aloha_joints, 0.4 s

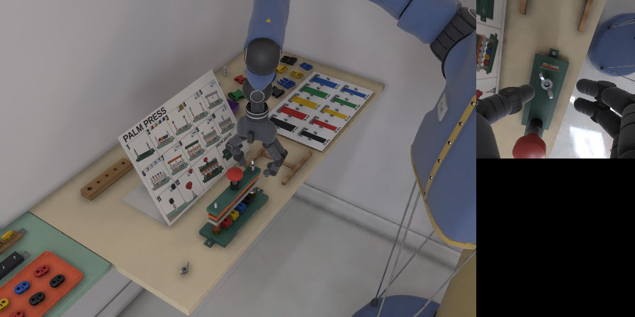R joints 116 32 -124 127 -63 7 21, 594 -138 144, -1 0 -100, -93 36 1, 57, tips 0 -41 168, 15 38 167, -15 38 167. Torso joints 695. Camera 604 997 1156, 3 -76 -65, -100 -3 0
[2.026, 0.567, -2.156, 2.223, -1.091, 0.115, 0.366, 0.37, 0.000, -0.041, 0.168, 0.015, 0.038, 0.167, -0.015, 0.038, 0.167, 0.695]

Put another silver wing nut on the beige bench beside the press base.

[2.031, 0.579, -2.198, 2.201, -1.062, 0.105, 0.039, 0.21, 0.000, -0.031, 0.158, 0.015, 0.024, 0.160, -0.015, 0.024, 0.160, 0.695]
